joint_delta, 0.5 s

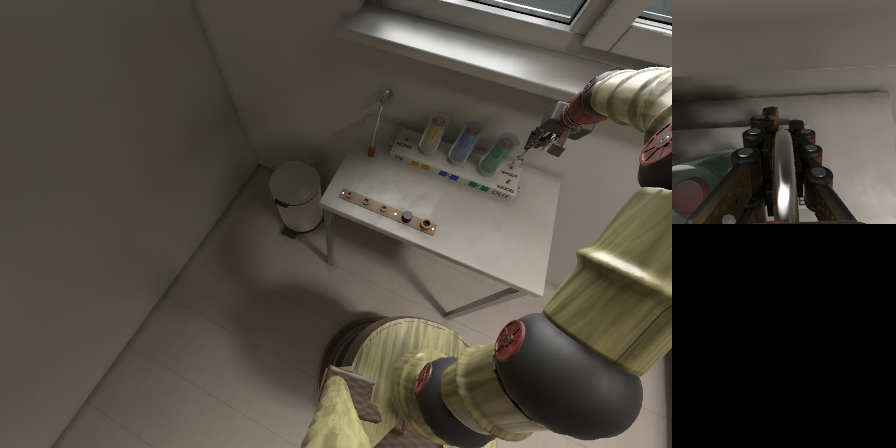R joints 14 16 26 82 5 32 -10, 743 -166 878, 42 -6 -90, -14 -99 0, 8. Torso joints 34. Base. Camera 37 209 1504, 41 13 -90, 31 -95 0

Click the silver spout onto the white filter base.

R500504506502505487495492 B500500500
